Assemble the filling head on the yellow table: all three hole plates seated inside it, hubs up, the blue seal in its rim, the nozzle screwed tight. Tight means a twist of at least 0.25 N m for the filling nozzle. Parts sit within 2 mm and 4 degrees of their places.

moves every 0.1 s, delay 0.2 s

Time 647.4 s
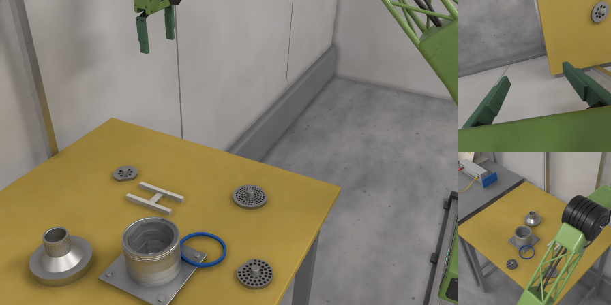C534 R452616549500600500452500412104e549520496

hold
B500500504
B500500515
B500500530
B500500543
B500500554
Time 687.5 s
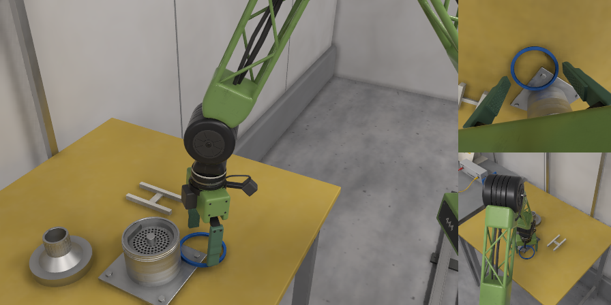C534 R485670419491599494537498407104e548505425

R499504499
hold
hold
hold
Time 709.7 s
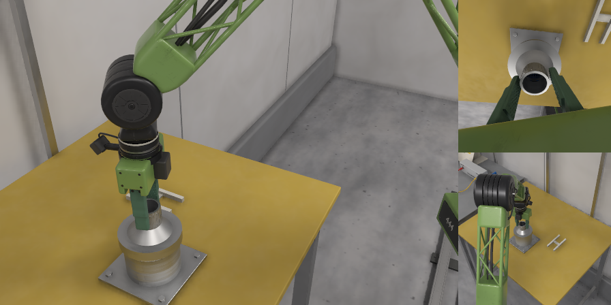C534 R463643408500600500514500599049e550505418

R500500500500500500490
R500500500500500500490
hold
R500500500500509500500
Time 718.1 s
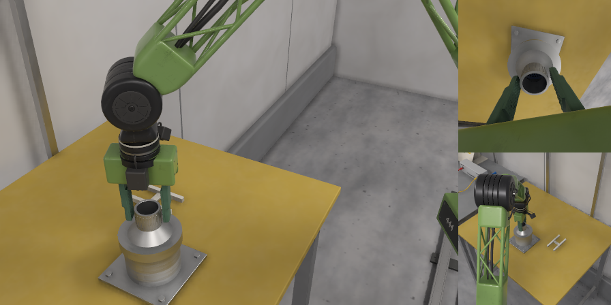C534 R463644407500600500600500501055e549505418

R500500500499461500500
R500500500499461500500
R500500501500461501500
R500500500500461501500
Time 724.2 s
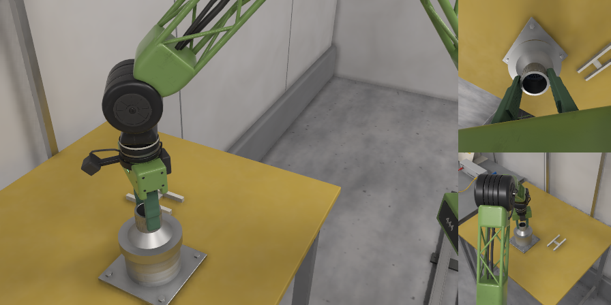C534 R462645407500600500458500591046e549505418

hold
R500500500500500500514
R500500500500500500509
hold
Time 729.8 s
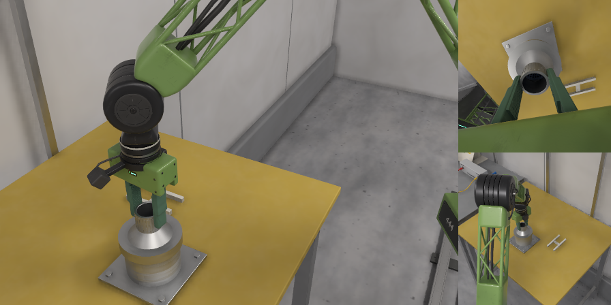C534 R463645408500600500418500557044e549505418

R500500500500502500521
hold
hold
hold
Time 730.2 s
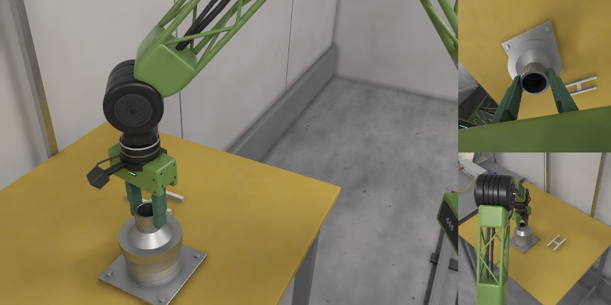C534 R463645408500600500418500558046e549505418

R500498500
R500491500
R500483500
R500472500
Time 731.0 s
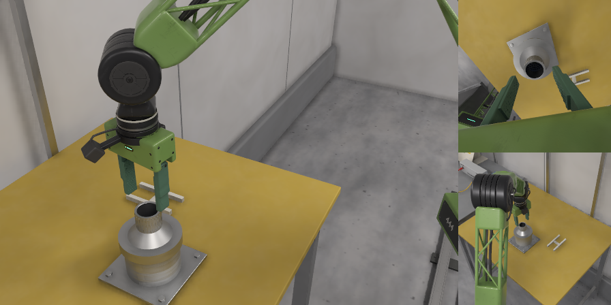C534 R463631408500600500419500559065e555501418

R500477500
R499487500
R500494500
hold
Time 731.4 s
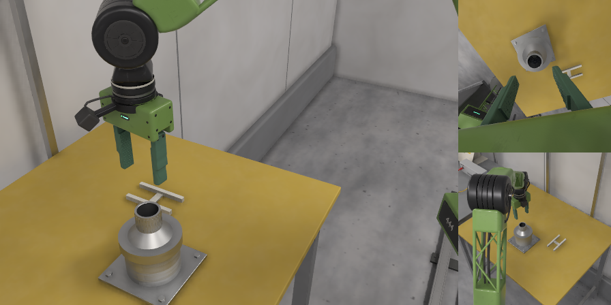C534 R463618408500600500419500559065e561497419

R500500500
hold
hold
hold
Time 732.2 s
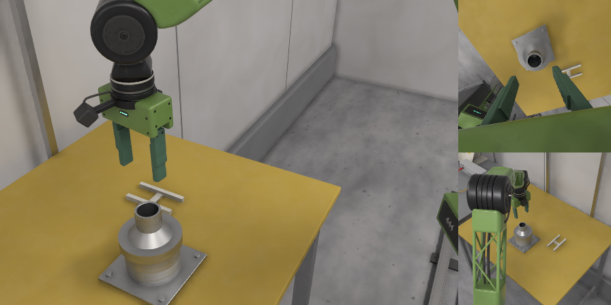C534 R463618408500600500419500559065e562496419

done
